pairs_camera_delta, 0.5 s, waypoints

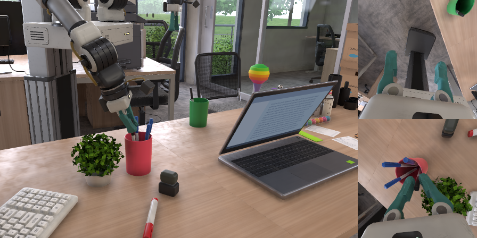R -119 16 808, 31 82 48, -1 50 -86, 7. L -19 -376 1314, -4 95 32, -21 31 -93, 72. Camera 1171, 3 -95 -32

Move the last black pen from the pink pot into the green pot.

R: position x=+19 y=-108 z=-4 rotation rx=+0.1 ry=-0.6 rz=+0.2 grip=-7 | L: position x=+0 y=+0 z=+0 rotation rx=-0.1 ry=+0.0 rz=-0.1
